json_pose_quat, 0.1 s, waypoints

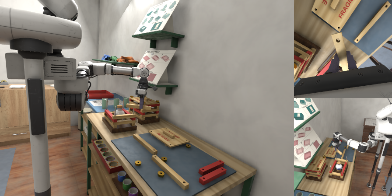R 690 137 198, 0 0 -100, -65 -76 0, 23. Base. Camera 116 -753 490, 55 80 -21, 83 -55 9
{"arm": {"position": [0.690, 0.137, 0.198], "rotation": [0.000, 0.938, -0.346, 0.001], "gripper": 0.023}, "base": [0.000, 0.000, 0.000]}

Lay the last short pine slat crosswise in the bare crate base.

{"arm": {"position": [0.679, 0.192, 0.208], "rotation": [0.000, 0.958, -0.287, 0.001], "gripper": 0.014}, "base": [-0.001, 0.000, 0.000]}
